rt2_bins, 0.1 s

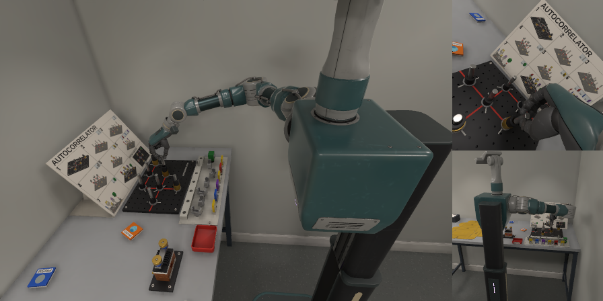R 586 -389 118, 0 0 -100, 97 26 0, 4, tips 15 37 124, 24 56 125, 6 55 125, -10 41 57, -22 41 52. Base. Camera 207 386 698, 10 -81 -57, -99 -9 -5

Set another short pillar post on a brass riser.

0 128 128 128 128 128 128 255 128 128 128 128 128 128 128 128 128 128 128 128 127 129 127 128 128 128
